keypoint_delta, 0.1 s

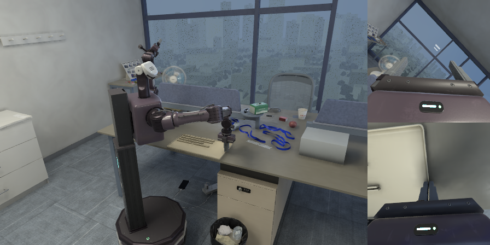R 251 851 1544, 0 100 0, 86 0 -51, 3. L -220 180 2008, 21 -30 93, 66 -65 -36, 110. Base. Camera 1179, -2 38 93, 100 5 0

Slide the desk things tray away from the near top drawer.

R459500525503499498495499503 L500500500501500500501500500 B500500500
